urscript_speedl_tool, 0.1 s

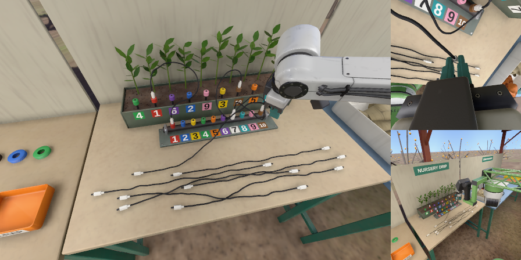R 257 363 379, 24 95 21, 64 -32 70, 11. Base. Head -12 50. Camera 537, 0 77 64, 100 0 0

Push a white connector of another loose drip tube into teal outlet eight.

speedl(in_tool([0.101, -0.035, -0.027, 0.14, 0.44, 0.54]), a=5)
rq_move(254)
set_base([0.000, 0.000, 0.00])
set_head([0.00, 0.00])
